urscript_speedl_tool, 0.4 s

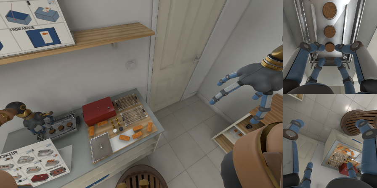R 436 376 300, 0 100 0, -99 0 -12, 195, tips 0 -110 179, 109 0 179, 0 109 179, -109 0 179. L -772 817 357, 0 100 0, 95 0 -32, 50, tips 0 35 179, 34 0 179, 0 -35 179, -34 0 179. Base. Camera 905, 0 75 66, 100 0 0

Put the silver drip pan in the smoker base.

speedl(in_tool([0.000, 0.000, 0.000, 0.00, 0.00, 0.00]), a=5) # right
rq_move(0) # right
set_thumb([0.000, 0.000, 0.000]) # right
set_index([0.000, 0.000, 0.000]) # right
set_middle([0.000, 0.000, 0.000]) # right
set_ring([0.000, 0.000, 0.000]) # right
speedl(in_tool([0.103, 0.144, -0.121, 0.01, -0.01, 0.24]), a=5) # left
rq_move(190) # left
set_thumb([0.000, 0.000, 0.000]) # left
set_index([0.000, 0.000, 0.000]) # left
set_middle([0.000, 0.000, 0.000]) # left
set_ring([0.000, 0.000, 0.000]) # left
set_base([0.000, 0.000, 0.000])
